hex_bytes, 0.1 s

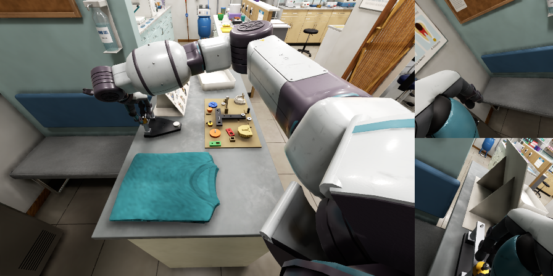R -297 452 574, 0 100 0, 24 0 97, 20, tips 21 39 153, 34 78 155, 9 79 155. L -562 101 206, 0 100 0, 73 1 -68, 119, tips 22 14 152, 30 -130 154, 6 -130 154. Base. Head -47 45. Camera 568, 0 71 70, 100 0 0

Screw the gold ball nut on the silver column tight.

8018007F880080279CD0D8017E27FC7FF817801800817800800800800800800800000800800800800800800800800800800800800800800
